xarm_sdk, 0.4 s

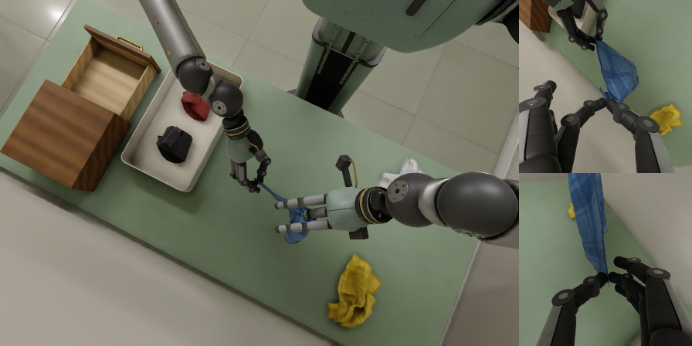R 432 -50 1022, 47 57 -68, 87 -43 24, 0, tips 0 -6 142, 23 21 147, 0 11 144, -23 21 147. L 457 98 1167, 28 -36 -89, -47 75 -45, 0, tips 0 10 145, 23 -78 145, 0 -5 147, -23 -87 142. Base. Camera 508 -5 1783, -12 -6 -99, -46 89 0
right.set_servo_cartesian([431.9, -49.9, 1022.3, 160.6, -44.2, 77.5])
right.set_gripper_position(0)
right.move_thumb(0.0, -6.0, 142.3)
right.move_index(23.0, 21.1, 146.7)
right.move_middle(0.0, 10.8, 143.9)
right.move_ring(-23.0, 20.9, 146.8)
left.set_servo_cartesian([457.3, 97.9, 1167.2, -153.0, 2.4, -146.6])
left.set_gripper_position(0)
left.move_thumb(0.0, 10.0, 145.1)
left.move_index(23.0, -77.9, 145.2)
left.move_middle(0.0, -5.4, 147.5)
left.move_ring(-23.0, -86.6, 141.6)
base.move(0.0, 0.0, 0.0)

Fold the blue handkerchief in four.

right.set_servo_cartesian([426.4, -61.3, 1036.6, 159.4, -36.2, 82.5])
right.move_thumb(0.0, 3.7, 137.7)
right.move_index(23.0, 21.6, 146.6)
right.move_middle(0.0, -3.9, 137.3)
right.move_ring(-23.0, 20.8, 146.8)
left.set_servo_cartesian([444.6, 111.5, 1147.4, -152.9, -0.6, -137.2])
left.move_thumb(0.0, -17.8, 127.9)
left.move_index(23.0, -77.8, 145.3)
left.move_middle(0.0, 36.5, 115.8)
left.move_ring(-23.0, -89.0, 139.3)
base.move(-0.1, 0.0, 0.0)
